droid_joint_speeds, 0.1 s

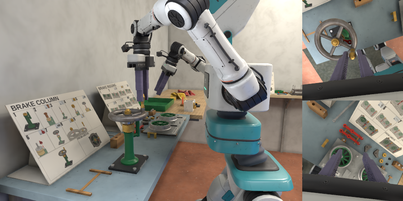R joints 127 68 -92 132 -81 96 44, 388 -271 1059, 42 -4 -91, 30 -94 18, 60. L joints 143 26 -118 98 -44 86 39, 396 112 1084, -1 0 -100, -33 -94 0, 27. Torso joints 302. Camera 226 901 1219, 17 -97 -18, -99 -17 -1

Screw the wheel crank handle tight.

[-0.01, -0.01, -0.01, 0.00, -0.01, -0.01, 0.01, 0.53, 0.12, -0.08, -0.17, 0.00, 0.07, -0.10, 2.19, 0.79, 0.004]
